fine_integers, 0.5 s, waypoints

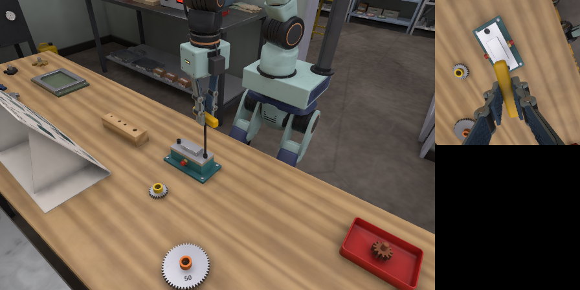R 501 47 201, 1 0 -100, -98 21 -1, 17. Base. Camera 964 439 596, -62 -47 -63, -62 78 3
50129,4702,20052,-19676,24402,-27,1666,0,0,0

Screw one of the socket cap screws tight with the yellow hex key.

50192,4753,20239,-7941,30328,19,30,-10,10,0
